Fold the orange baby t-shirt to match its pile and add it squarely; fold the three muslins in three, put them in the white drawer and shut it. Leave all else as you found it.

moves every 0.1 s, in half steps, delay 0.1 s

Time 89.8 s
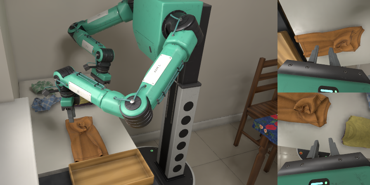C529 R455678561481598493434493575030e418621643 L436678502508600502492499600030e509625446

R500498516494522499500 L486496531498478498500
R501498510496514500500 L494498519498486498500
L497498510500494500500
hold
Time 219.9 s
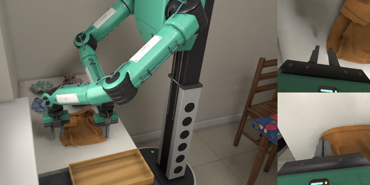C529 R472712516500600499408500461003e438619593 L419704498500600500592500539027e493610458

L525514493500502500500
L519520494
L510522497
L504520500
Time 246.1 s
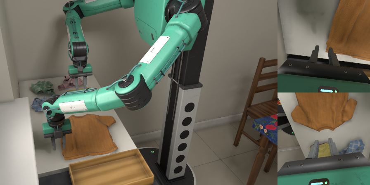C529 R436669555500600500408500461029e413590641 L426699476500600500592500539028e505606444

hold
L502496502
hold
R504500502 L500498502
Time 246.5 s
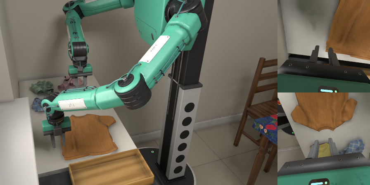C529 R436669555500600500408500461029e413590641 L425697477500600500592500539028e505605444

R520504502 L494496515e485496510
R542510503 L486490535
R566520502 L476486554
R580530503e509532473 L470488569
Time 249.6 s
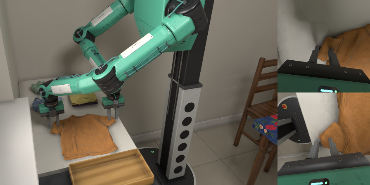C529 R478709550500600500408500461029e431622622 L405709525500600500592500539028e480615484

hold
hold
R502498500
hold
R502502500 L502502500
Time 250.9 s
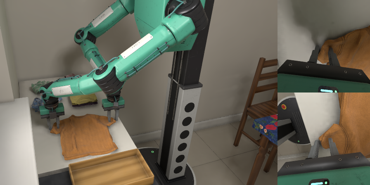C529 R478712550500600499408500461028e432623622 L405711525500600500592500539027e481616486

L502504498500500500497
hold
hold
hold
R502504500500500500490 L502504498500500500493
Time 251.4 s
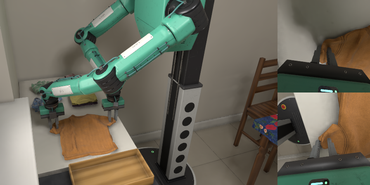C529 R478712550500600499408500461022e432623622 L405711525500600500592500539019e480616486

R502504502500500500490
R504504502
hold
R504504502502500498495 L502502500498500502495
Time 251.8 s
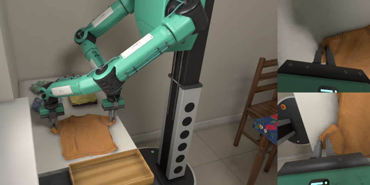C529 R478712550499600499408499461013e432623622 L405711525501600501592499539012e480616486

hold
L504504500500500500503
hold
R502502502500500500495 L504504500500500500495
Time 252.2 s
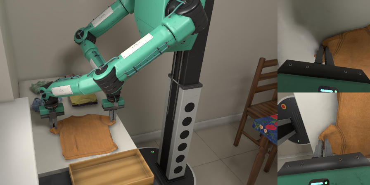C529 R478712550500600500408500461006e432623622 L405711525500600500592500539007e480616486

hold
R502504502
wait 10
R502502502 L504502498
R504498502 L504498498
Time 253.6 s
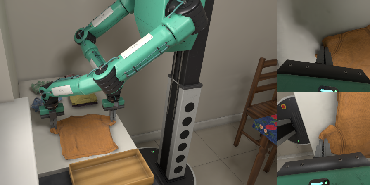C529 R478712550500600500408500461002e432623622 L405711525500600500592500539002e480616486

R504492502 L502494498
R504486502 L502488500
R504484502500502500500 L502484500
R504484502 L502484498
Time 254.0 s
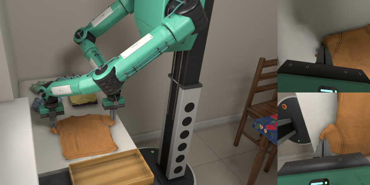C529 R478710551500600500408500461002e431623622 L405710524500600500592500539002e480616485

R504486502 L502488498
R502490502 L502490498
hold
R502498500
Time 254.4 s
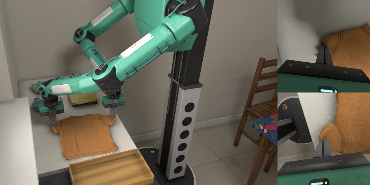C529 R478708551500600500408500462002e431622623 L405707524500600500592500539002e481615483

hold
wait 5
R504498500
R508498503 L498498498
R510498503 L494498497
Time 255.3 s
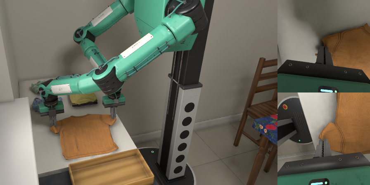C529 R479708551500600500408500462002e431622623 L405707524500600500592500539002e481614483

R509500505 L492498497500500502500
R510498503 L494498497
R510498503 L494498497
R510498503 L492498497
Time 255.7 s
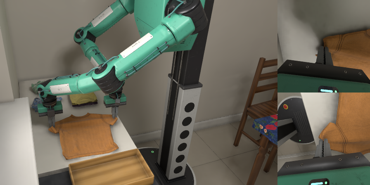C529 R480708552500600500408500462002e431622623 L404707523500600500592500539002e480614484

R511498505 L492498497
R511498505500498500500 L494496497
R510498503 L494496497
R508498501
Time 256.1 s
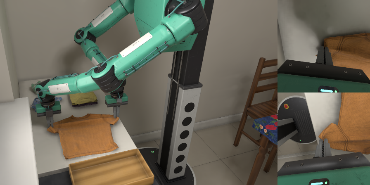C529 R482707552500600500408500461002e432623623 L402707523500600500592500539002e479614486

L498498498
R500500500 L504498500
hold
hold
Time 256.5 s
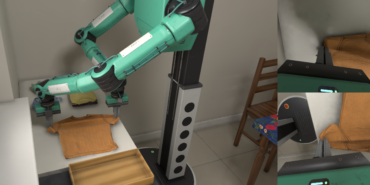C529 R482708552500600500408500461002e432623623 L402707523500600500592500539002e479614486

hold
hold
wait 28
R502500500 L502500500
R500502498 L504500500
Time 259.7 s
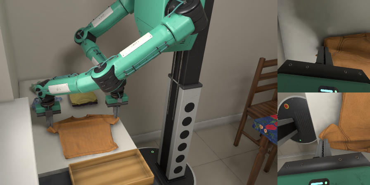C529 R482708552500600500408500461002e432623623 L402707523500600500592500539002e479614486

R498506496 L508502501
R497506494 L510504499500498500500
R497506494 L510506499
R497506494 L510506501
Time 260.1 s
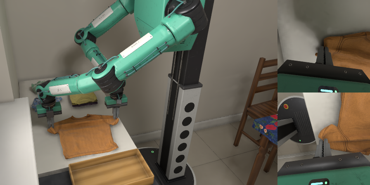C529 R481709551500600500408500461002e432623623 L403709523500600500592500540002e480615486

R499506494 L508504501
R498504496 L508502501
hold
hold
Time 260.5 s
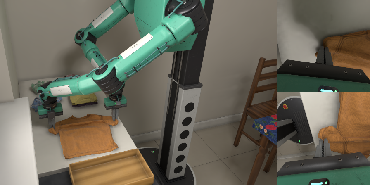C529 R481710550500600500408500461002e432624622 L404710523500600500592500540002e480615485

hold
L500498498500502500514
hold
hold
L502496500
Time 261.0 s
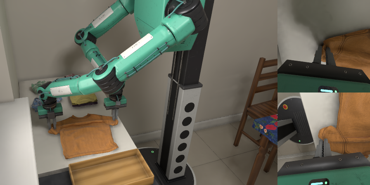C529 R481710550500600500408500461002e432624622 L404710522500600500592500539016e480615485

L500492500
L498490498
L496488498
L496488498
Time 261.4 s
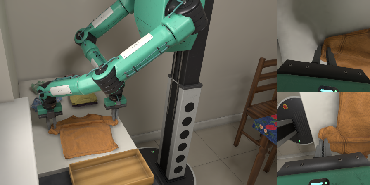C529 R481710550500600500408500461002e432624622 L404709522500600500592500539016e480615485

L496488498
L498488498500500500504
L504478496
L511470495500500500504
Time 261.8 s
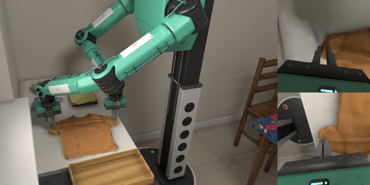C529 R481710550500600500408500461002e432624622 L402707522500600500592500539020e480614484

L513466493
L515464496500500500504
L515462496
L512466497
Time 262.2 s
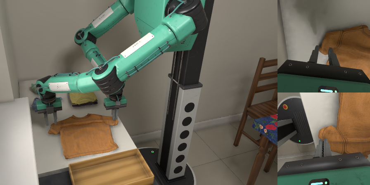C529 R481710550500600500408500461002e432624622 L405700520500600500592500539028e481612478

L508480497
R502500500
hold
hold
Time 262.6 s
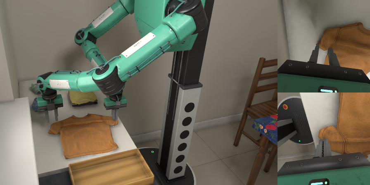C529 R481710550500600500408500461002e432624622 L406696520500600500592500539028e482610475

L514486487
L528474471
L542460449e530478431
L555454440e540472420
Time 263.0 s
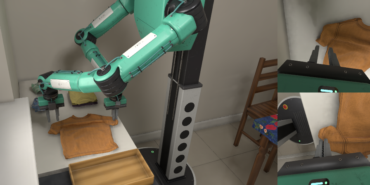C529 R481710550500600500408500461002e432624622 L409693516500600500592500539028e484609470

L563452439
L569458446
L568462450
L570468454
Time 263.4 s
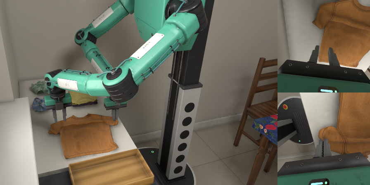C529 R481710550500600500408500461002e432624622 L422684503500600500592500539028e494604453

L571478460
L575486464
L576494471
L579498475e557488460
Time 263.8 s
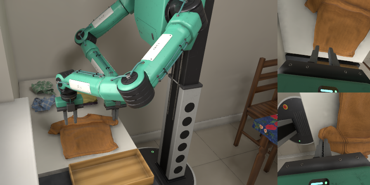C529 R481710550500600500408500461002e432624622 L437680495499600500592501539028e507601440

L585500482e559488463
L588498486e562488465
L594498491
L593498495
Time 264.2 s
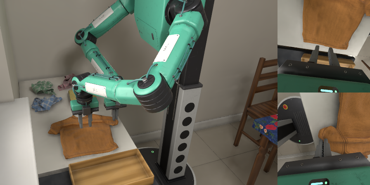C529 R481710550500600500408500461002e432624622 L455680491499600500592500539028e520599432

L579498499
L558498503
L530498503
L510498503
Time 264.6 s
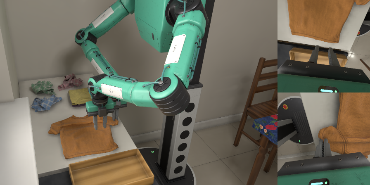C529 R481710550500600500408500461002e432623622 L470680490500600500592500539028e532597427

hold
hold
R502498502500502500500
L502498502
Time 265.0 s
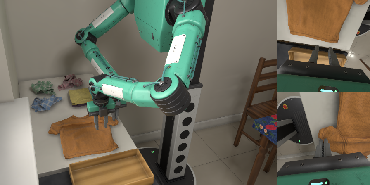C529 R481710550500600500408500461002e432623622 L470680490500600500592500539028e533597427

hold
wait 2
L507508507
L517516510
L527528513
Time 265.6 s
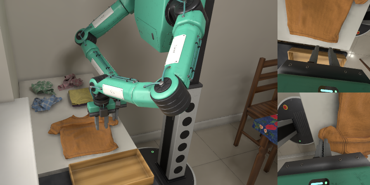C529 R481710550500600500408500462002e433624622 L471681490500600500592500539028e533597427

L531538514500500500497
L532544516
L530544516
L528544515
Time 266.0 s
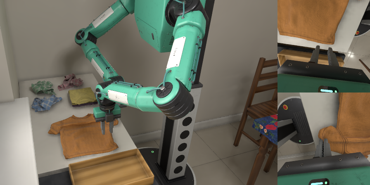C529 R481710550500600500408500462002e433624622 L477689493500600500592500539025e535601428

L528546515
L527546513e501518508
L525546513
L519546512
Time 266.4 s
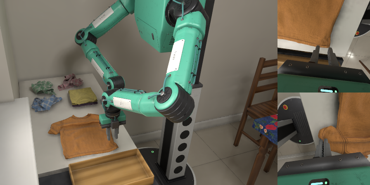C529 R481710550500600500408500462002e433624622 L483700495500600500592500539025e537606430

L515548512
L509540507
L505530505
L502514502
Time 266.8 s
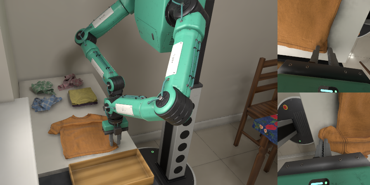C529 R481710550500600500408500462002e432624622 L485709497500600500592500539025e537611433

L500504502
L500498500500500500497
L502498502500500500508
L502498502500500500510
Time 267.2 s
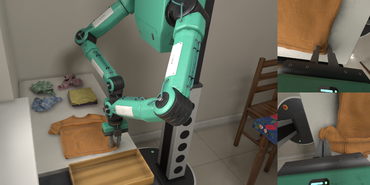C529 R481710550500600500408500462002e432624622 L485710497500600500592500539022e537612434

hold
L500498502500500500490
hold
hold
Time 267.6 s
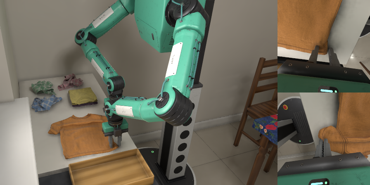C529 R481710550500600500408500462002e432624622 L485710497500600500592500539024e537612434

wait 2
L502500500
L502502502
L502504502
L502504502
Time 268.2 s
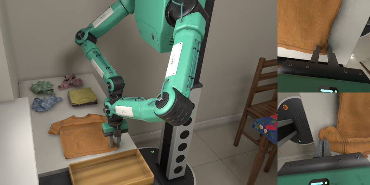C529 R481710550500600500408500462002e432624622 L485711497500600500592500539024e537612434

L502504502
L500504502
L500504502
L502504502500498500490
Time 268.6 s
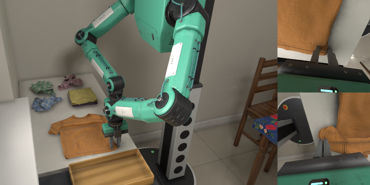C529 R481710550500600500408500462002e432624622 L485712497500600500592500539023e537612434

L502504502500500500490
L502502502500500500500
hold
L504504502500500500494
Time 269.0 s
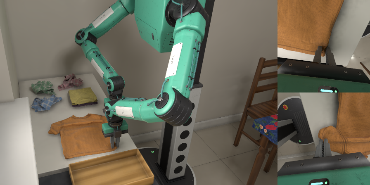C529 R481710550500600500408500462002e432624622 L485712497500600500592500539014e537612434

hold
L504502502500500498495
hold
hold
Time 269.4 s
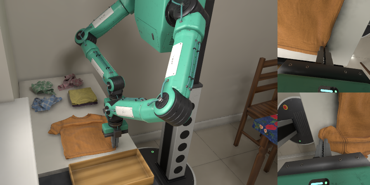C529 R481710550500600500408500462002e432624622 L485712497500600500592500539003e537612434

L504504502
hold
L504504502500500500500
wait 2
R498488502 L504496500
R494476501 L502488500
R490464501500498500500 L500478500
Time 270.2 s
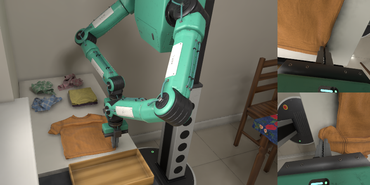C529 R481710550500600500408500462002e432623622 L485712497500600500592500539003e537612434

R484458500502498498500 L498472500500500498500
R478456497502500496500 L494470497500500496500
R474458495503500492500 L490472497503500492500
R471460493503500492500 L487476494503500490500
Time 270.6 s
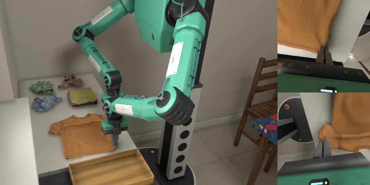C529 R477701549501600501408501461002e429619623 L484707496501600501592499539003e537610433

R469462492503500492500 L485480494503500490500
R465470492503500490500 L482484496503500492500
R463476490503500490500e482472500 L482486496503500490500
R461480487503500490500 L481490494503500490500
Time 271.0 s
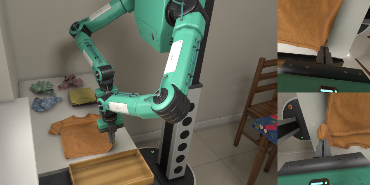C529 R470694547508600503408508461002e425614624 L481703495508600503592492539003e534608432

R457482487503500488500 L479492491503502488500
R457486487505500489500 L481494494503502488500
R457490487505500489500 L479494493503500488500
R455496485503500490500 L479496493503500490500
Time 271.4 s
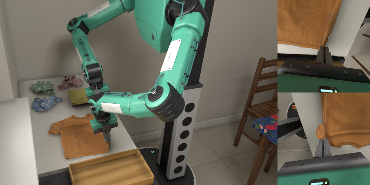C529 R461690544516599506409517462002e422609624 L477701493516599506591483538003e530607433

R457502487503500490500 L483498494505500491500
R459508487503500490500 L484502496503500488500
R459514487503500490500 L483506494503500488500
R459520487503500490500 L483510494503500490500
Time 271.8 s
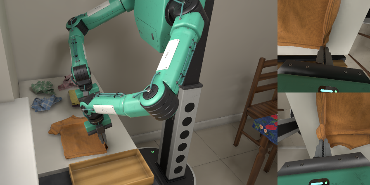C529 R452691541523597508411525462002e421608622 L472701491524597508589475538003e525607435

R461524487503500490500 L485510494503500490500
R463526488503500490500 L486510496503500490500
R467528488503500490500 L486512496503500490500
R467530488503500490500e512508465 L488514497503500490500
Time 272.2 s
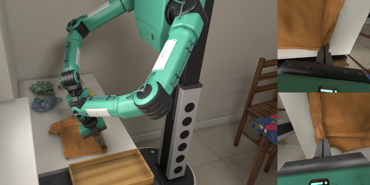C529 R444696538531595511413532463002e423610618 L469704490531594511587467537003e521609438

R471532491503500492500 L488514497503500492500
R473536491503500492500 L490514497503500492500
R477538491503500492500 L492516499503500492500
R481532494503500494500 L494514499503500494500
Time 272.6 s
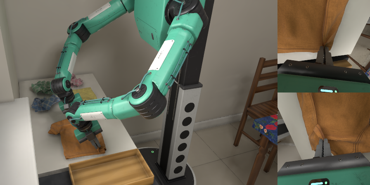C529 R437703536537592513415539464002e426612612 L466707489537592513585461536003e517611441

R486522498 L496510500500500496500
R496512500 L498504500
R500502502500500500500 L502500502500500498500e487498505
hold
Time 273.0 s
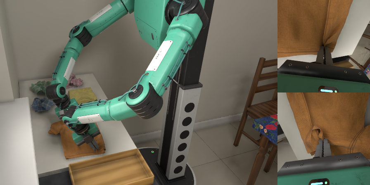C529 R434708535540591514417542464002e429615607 L465709488540591514583458536003e515613443

hold
hold
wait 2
R500498504
hold
